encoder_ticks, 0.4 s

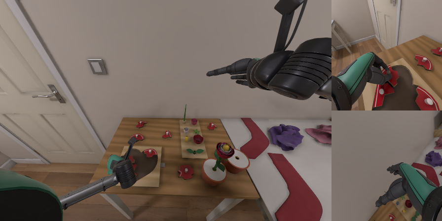R joints 83 49 -61 130 -147 83 -36, 517 -64 456, 63 67 -39, 71 -70 -6, 96, tips 15 -12 123, 21 106 124, 4 106 125, -13 107 122, -28 104 102. L joints -9 49 -32 133 -15 -105 148, 337 300 52, 52 3 -86, 6 -100 0, 1, tips 15 -36 125, 15 -61 126, 6 -44 67, -10 -41 59, -21 -40 54. Torso joints 311. Camera 113 22 580, 76 21 -61, 26 -97 -2
2991,2603,1352,3528,377,2991,1636,96,15,-12,123,21,106,124,4,106,125,-13,107,122,-28,104,102,1947,2610,1685,3565,1883,854,3727,1,15,-36,125,15,-61,126,6,-44,67,-10,-41,59,-21,-40,54,311

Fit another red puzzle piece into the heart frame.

2991,2603,1352,3528,377,2991,1636,96,15,-12,123,21,106,124,4,106,125,-13,107,122,-28,104,102,1956,2577,1672,3555,1847,830,3704,0,17,-44,123,16,-54,124,6,-44,66,-10,-41,59,-21,-40,54,311
